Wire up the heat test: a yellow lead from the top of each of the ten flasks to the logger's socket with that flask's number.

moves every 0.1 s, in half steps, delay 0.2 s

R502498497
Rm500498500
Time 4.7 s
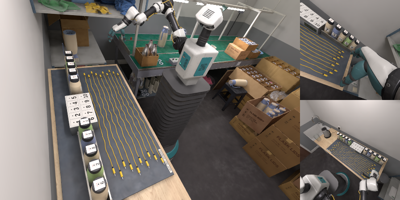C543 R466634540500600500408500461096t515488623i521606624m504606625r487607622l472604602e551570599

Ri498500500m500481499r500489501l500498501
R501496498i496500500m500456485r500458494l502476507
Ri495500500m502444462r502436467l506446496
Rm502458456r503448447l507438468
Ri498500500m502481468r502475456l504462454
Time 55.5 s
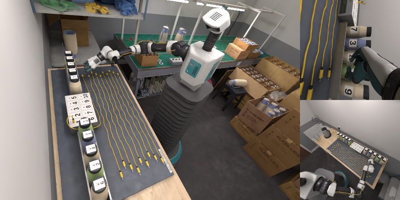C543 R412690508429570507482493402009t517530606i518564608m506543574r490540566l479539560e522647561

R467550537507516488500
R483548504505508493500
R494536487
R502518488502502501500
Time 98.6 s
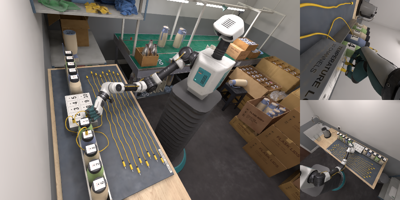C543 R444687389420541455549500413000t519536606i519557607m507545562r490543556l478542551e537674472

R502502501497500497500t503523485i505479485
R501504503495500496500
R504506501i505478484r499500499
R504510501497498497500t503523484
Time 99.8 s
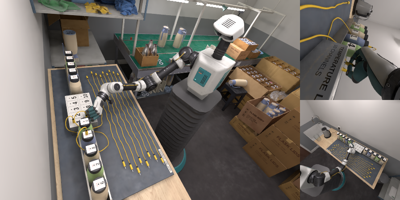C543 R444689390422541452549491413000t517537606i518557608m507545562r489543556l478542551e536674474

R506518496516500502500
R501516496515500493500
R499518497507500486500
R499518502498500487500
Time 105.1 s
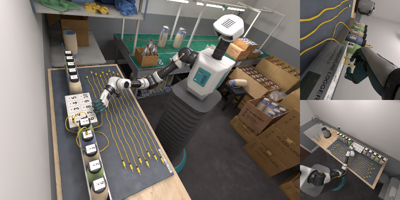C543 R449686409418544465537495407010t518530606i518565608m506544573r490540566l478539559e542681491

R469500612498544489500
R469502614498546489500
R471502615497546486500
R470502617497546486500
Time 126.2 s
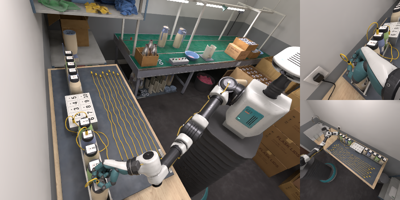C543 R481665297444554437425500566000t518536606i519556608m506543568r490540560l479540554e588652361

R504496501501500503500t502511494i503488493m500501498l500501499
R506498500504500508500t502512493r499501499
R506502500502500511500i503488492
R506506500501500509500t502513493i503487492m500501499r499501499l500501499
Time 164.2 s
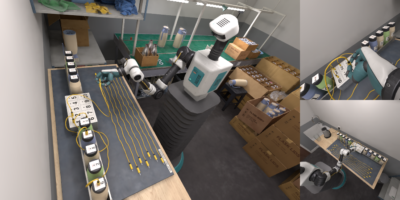C543 R458653423464558426410500544001t517536606i519558607m507545562r490543556l478542551e551683466

B501503500
B502511500
B503521500
B505530500
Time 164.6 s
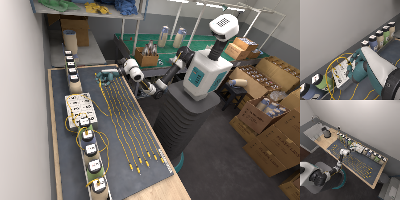C543 R458653423464557426410500544001t517536606i519558607m507545562r490543556l478542551e551683465

B507539500
B509548500
B510554500
R500498498 B511558500
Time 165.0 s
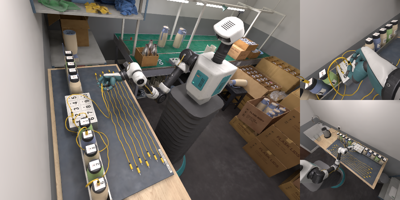C543 R462653414464557426410500544001t517536606i519558607m507545562r490543556l478542551e557683453

B512562500
B512565499
B512566499
B512566500
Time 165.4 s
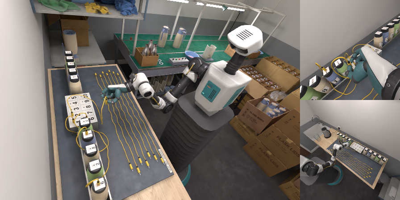C543 R474653387464558427410500544001t517536606i519558607m507545562r490543556l478542551e567683430

B511565500
B511561500
B510556500
B509550500
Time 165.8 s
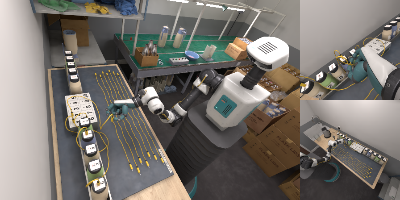C543 R486653361464558427410500544001t517536606i519558607m507545562r490543556l478542551e579683404

B508543500
B506534500
B504525500
B503516500
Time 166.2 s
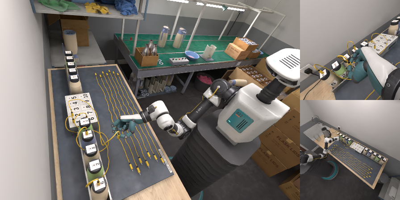C543 R495653342464558427410500544001t517536606i519558607m507545562r490543556l478542551e589683383

hold
hold
hold
hold
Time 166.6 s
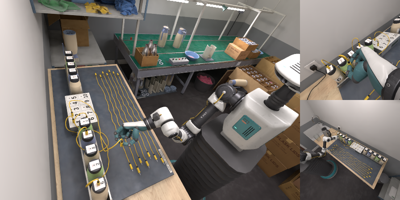C543 R499653332464558427410500544001t517536606i519558607m507545562r490543556l478542551e592683376

hold
hold
hold
hold
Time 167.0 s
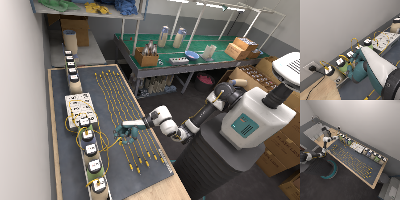C543 R498653334464558427410500544001t517536606i519558607m507545562r490543556l478542551e592683376

hold
R485496491500506500500
R463498477500514500500
R440500459500522500500
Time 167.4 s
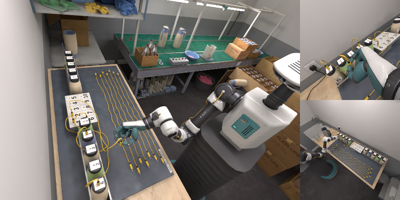C543 R498653333464558427410500544001t517536606i519558607m507545562r490543556l478542551e592683376

R425504451500528500500
R426508445500528502500t500506497i501494496
R437512444500526502500t500508496i501492496
R455512454t500509495i501491495
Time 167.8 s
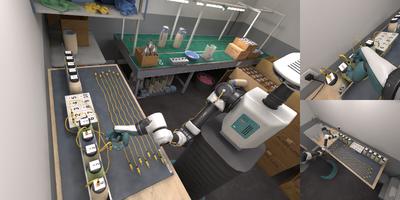C543 R486654327455558432417501556001t517536606i519558607m507545562r490543556l478542551e588677367

R471508467t501510495i502490495
R489504484t502512494i503489493
Rt501508496i501492495
Rt501505498i499495497
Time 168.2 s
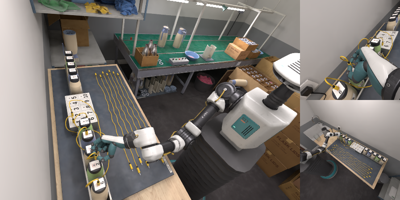C543 R476656318447558438424500565001t517536606i518558607m507545562r490543556l478542551e583669361

hold
R502496498500502500500
hold
hold
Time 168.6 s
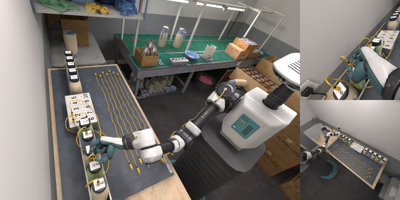C543 R475657317447557438424500565001t517536606i519558607m507545562r490543556l478542551e583669360

hold
hold
R504496501
R504496503
hold
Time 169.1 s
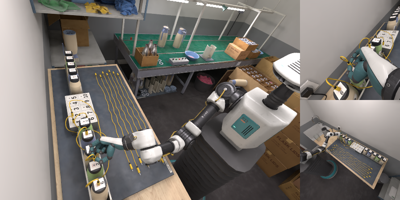C543 R474657317446557438425500566001t517536606i519558607m507545562r490543556l478542551e583668360

hold
hold
R501508492497500504500
R500518488495500505500
R500520490
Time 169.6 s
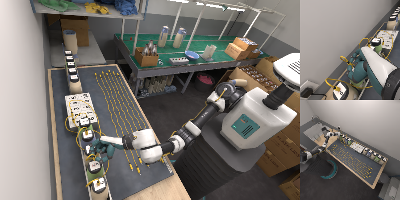C543 R474657317446557438425500566001t517536606i519558607m507545562r490543556l478542551e583669360

R501512496498500502500
R502510498
R504510501
R504508499
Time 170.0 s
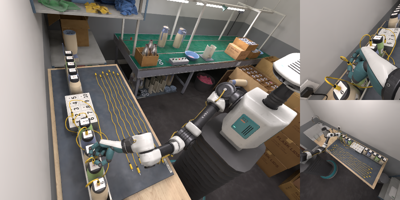C543 R474661315445555437425500566001t517536606i519558607m507545562r490543556l478542551e584670361

R504506499
hold
hold
hold
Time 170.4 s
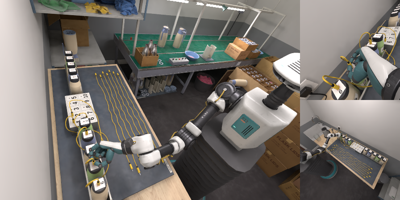C543 R474663315445554437425500566001t517536606i519558607m507545562r490543556l478542551e585671361

R502498500
Rt502507496i501493496
R502498498504500503500t502511494i502490494m500500501
R505498497506500503500
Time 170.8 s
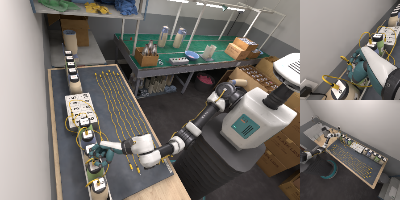C543 R474663315445554437425500566001t517536606i519558607m507545562r490543556l478542551e585671361

R505500497505500505500t501512494
R504500499503500507500i500490494
R504502501497498506500t501513493i500489493m500500499
R502502502492500501500t502515491i501486491
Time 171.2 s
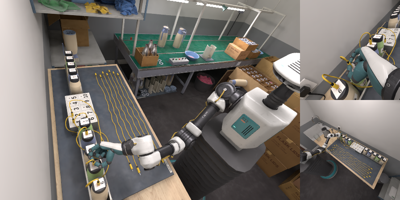C543 R474664315444555438425497566000t518536606i521558607m507545563r490543556l478542551e586671361

R500504502493500495500t502518489i501484489
R500504502497500491500t503520487i501483488
R502506498507500495500t503523485i504481487
R503504496512500502500t503525482i505479485
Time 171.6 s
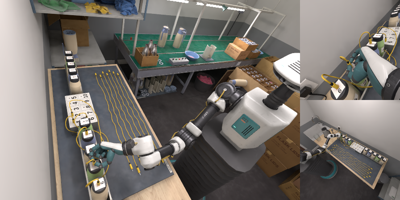C543 R474664315443553437425498566000t518536607i520558607m507545562r490543556l478542551e586672362

R505504495509500508500
R507508497502500511500i505479485
R506510501493500505500
R504510503488500498500
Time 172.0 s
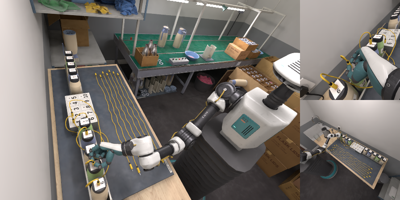C543 R474665315443556439425495565000t519536607i519557607m507545562r490543556l478542551e586672361

R500510502490500490500
R498506500496500487500
R501506496506500489500t501525480i504481487
R503506496513500496500
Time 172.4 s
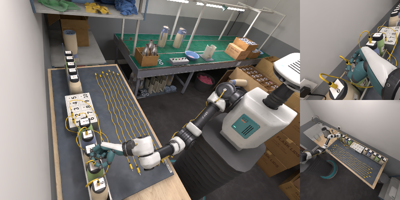C543 R474666315443552436425498566000t520535608i519557606m507545562r490543556l478542551e586673362

R503506496508500503500
R503506496499500506500
R502506498
R502506498
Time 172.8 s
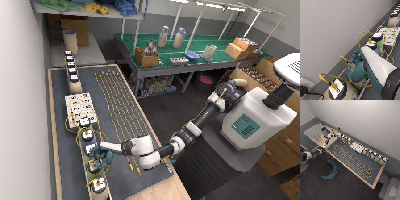C543 R474666315445556439425498566000t520535607i519557606m507545562r490543556l478542551e585671361

hold
hold
hold
hold
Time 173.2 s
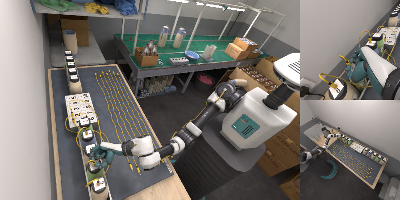C543 R474666315444554438425497566000t520536607i519557606m507545562r490543556l478542551e586672362

hold
R502500500t500514491i502489494
R500496502t501500500i500499500
R500494502t500498500i499502500
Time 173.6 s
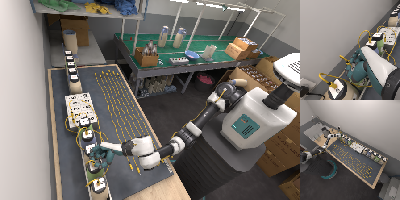C543 R474666315444554438425497566000t520536607i519557606m507545562r490543556l478542551e586672362

Rt500495500i499504499
R500494498498500500500t499493500i499507500m500499503r500499502l500499501
R499494496t498494500i499504501m500499507r500497503l501498505
R499494494498502498500t498498499i499502501m500499509r500498506l500498504
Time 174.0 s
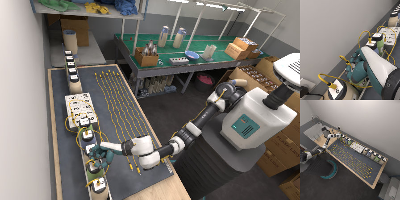C543 R474666316444555438425498566005t520532607i519560606m507545562r490543556l478542551e586672362

R499494494498502498500i499501501r500499504l501498506
R501494496498502500500t499502499m499500505
R502496498r500500502l501499504
Rr500500502
